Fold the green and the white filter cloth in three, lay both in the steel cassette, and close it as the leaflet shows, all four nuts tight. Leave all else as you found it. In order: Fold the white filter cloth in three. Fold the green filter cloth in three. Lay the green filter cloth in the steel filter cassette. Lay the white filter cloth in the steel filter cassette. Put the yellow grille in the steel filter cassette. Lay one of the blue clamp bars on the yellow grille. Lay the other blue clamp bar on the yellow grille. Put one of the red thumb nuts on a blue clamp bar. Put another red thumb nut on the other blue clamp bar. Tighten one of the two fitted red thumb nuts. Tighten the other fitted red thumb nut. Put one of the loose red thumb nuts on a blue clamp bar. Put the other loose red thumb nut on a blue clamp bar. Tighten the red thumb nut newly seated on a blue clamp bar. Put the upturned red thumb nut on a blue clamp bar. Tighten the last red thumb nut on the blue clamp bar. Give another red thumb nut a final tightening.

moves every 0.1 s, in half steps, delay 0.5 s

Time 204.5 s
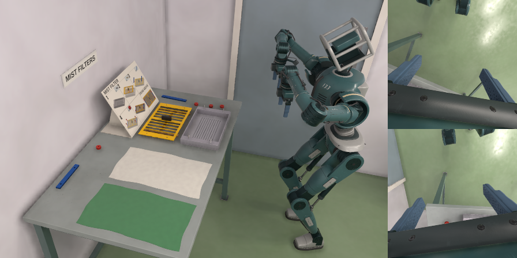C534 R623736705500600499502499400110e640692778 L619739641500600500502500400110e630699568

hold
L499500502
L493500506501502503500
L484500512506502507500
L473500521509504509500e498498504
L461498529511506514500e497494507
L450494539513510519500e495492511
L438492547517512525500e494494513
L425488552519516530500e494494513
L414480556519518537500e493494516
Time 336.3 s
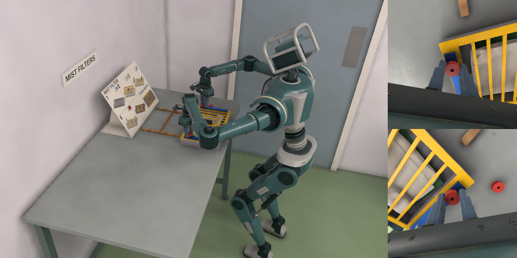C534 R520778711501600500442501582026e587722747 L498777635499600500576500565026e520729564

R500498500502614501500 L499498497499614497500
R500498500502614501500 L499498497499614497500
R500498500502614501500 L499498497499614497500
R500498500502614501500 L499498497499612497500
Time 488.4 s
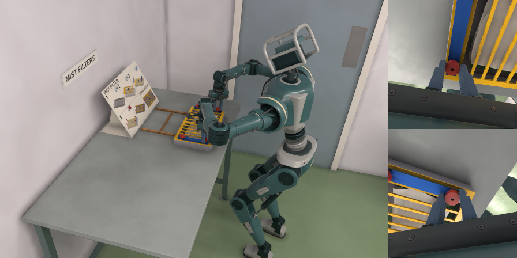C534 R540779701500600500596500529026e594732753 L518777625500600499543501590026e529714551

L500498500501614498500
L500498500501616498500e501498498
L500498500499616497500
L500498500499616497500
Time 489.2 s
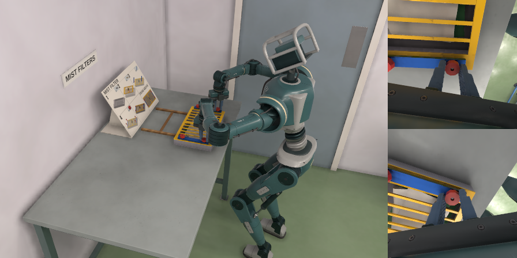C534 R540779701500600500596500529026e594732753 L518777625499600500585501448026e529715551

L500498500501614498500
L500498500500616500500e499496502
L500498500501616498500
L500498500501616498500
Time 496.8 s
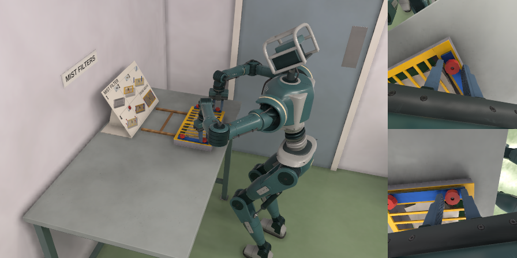C534 R540778701500600500600500497033e594733753 L518777625500600500423500436033e529715551

R500500500499384497500 L500500500501598498500
R500500500498384499500 L500500500501598498500
R500500500498386499500 L500500500500564500500
R500500500500386500500 L500500500500526500500
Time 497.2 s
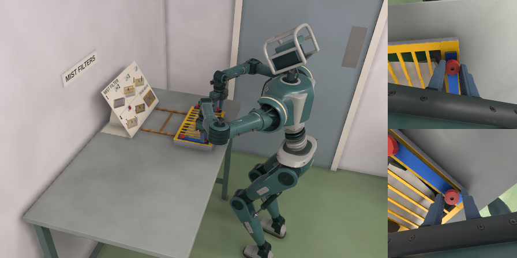C534 R540779701500600500570500572033e594731754 L518776625500600500443499418026e529714551

R500500500500384500500
R500500500501384498500
R499500502501384498500
R500500500500392500500
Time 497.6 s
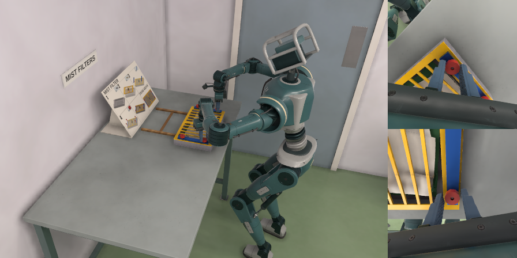C534 R540779701500600500494500600033e594729754 L518776625500600500405500468026e529715551

R500500500500434500500
R500500500500484500483
R500500500500538500500
R500500500500576500500
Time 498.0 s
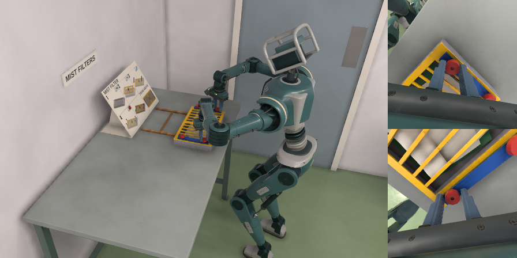C534 R540779701500600500422500562033e594728754 L518776625500600500404500472025e529715551

R500500500500596500500
R500500500499602502500
R500500500499604502500
R500500500499602502500
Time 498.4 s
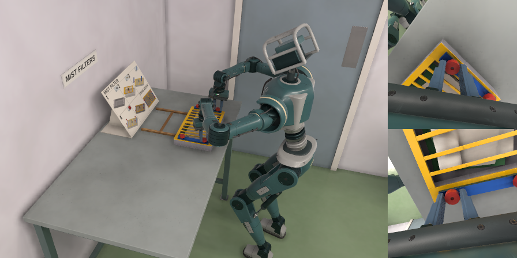C534 R540779701500600500405500531027e594728754 L518776625500600500404500472025e529715551

R500500500502602501500
R500500500502602501500
R500500500501604503500
R500500500501602503500
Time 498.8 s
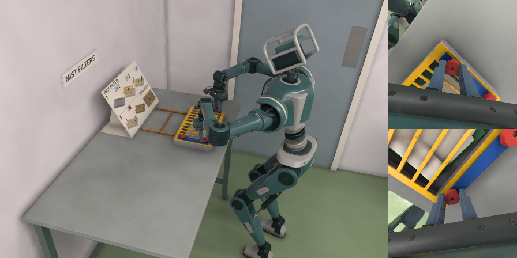C534 R540779701500600500447500585026e594729754 L518776625500600500404500472025e529715551

R499500502502602501500
R499500502500602500500
R499500502502604501500
R499500502502596501500
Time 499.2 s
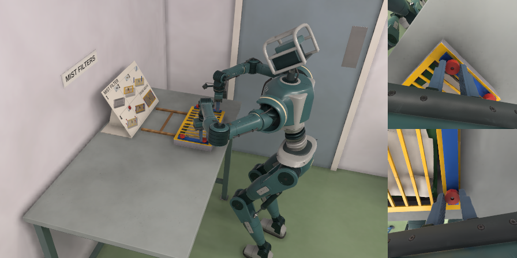C534 R540779701501600500518500598026e594730754 L518776625500600500404500472025e529715551

R499498502502562501500
hold
hold
hold
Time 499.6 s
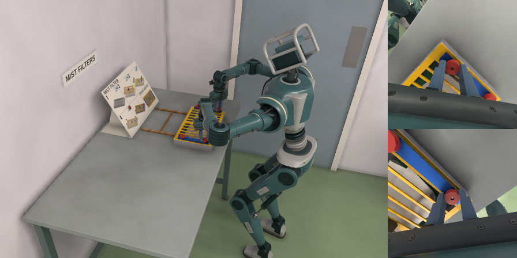C534 R540779701500600500580500560026e594731754 L518776625500600500404500472025e529715551

R499498502502542501500
R499498502501582503500
R499498502501602503500
R499498502501596503500
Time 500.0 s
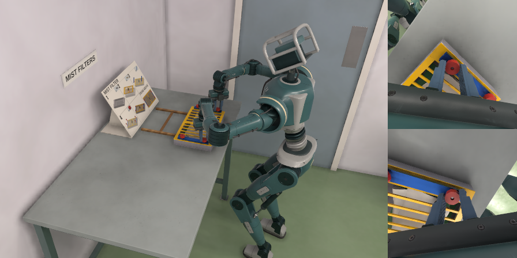C534 R540779701500600500596500528026e594732753 L518776625500600500404500472025e529715551

R500498500501562503500
R500498500502524501500
hold
hold
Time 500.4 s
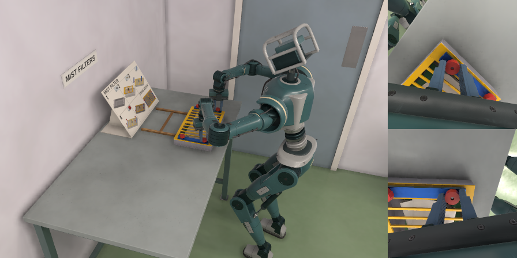C534 R540779701501600500600499490026e594733753 L518776625500600500404500472025e529715551

hold
hold
hold
hold
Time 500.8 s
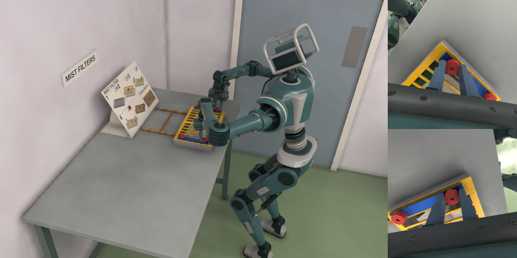C534 R540779701501600500589499455026e594734753 L518776625500600500404500472025e529715551

hold
R502498501500458500510
R502498501500418500507
R500498500500400500500
R500500500500398500500
R500500500500396500500
R500500500500396500500
R500500500501398498500
R500500500501398498500
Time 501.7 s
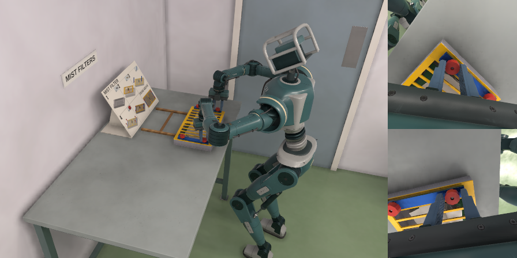C534 R540778701500600500598500482033e594733753 L518776625500600500404500472025e529715551

R500500500500398500500
R500500500498398499500
R500500500500398500500
R500500500500396500500
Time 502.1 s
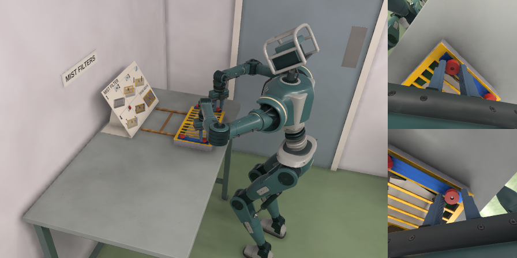C534 R540778701500600500584500554033e594731754 L518776625500600500404500472025e529715551

R500500500501398498500
R500500500501398498500
R500500500501396498500
R500500500498398499500
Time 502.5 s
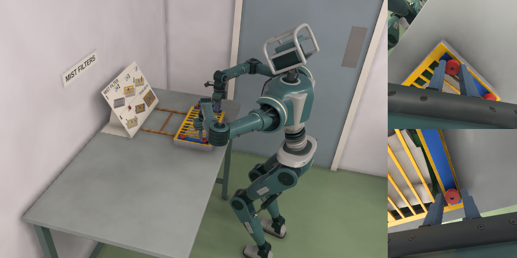C534 R540778701500600500526500596033e594730754 L518776625500600500404500472025e529715551

R500500500498398499500
R499500502500404500500
R500500500501440498500
R500500500500486500483
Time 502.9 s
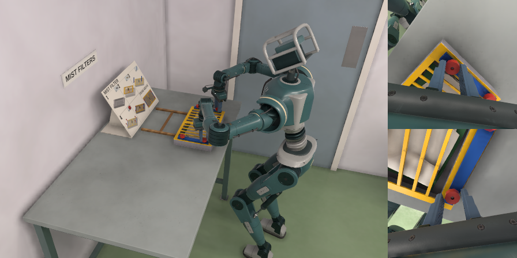C534 R540778701500600500454500589033e594729754 L518777625500600500404500472025e529715551

R500500500500538500500
R500500500500576500500
R500500500500596500500
R500500500499602502500
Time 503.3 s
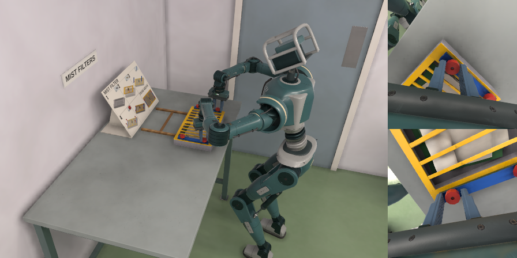C534 R540779701500600500406500535033e594728754 L518777625500600500404500472025e529715551

R500500500499604502500
R500500500502604501500
R500500500502604501500
R500500500502602501500
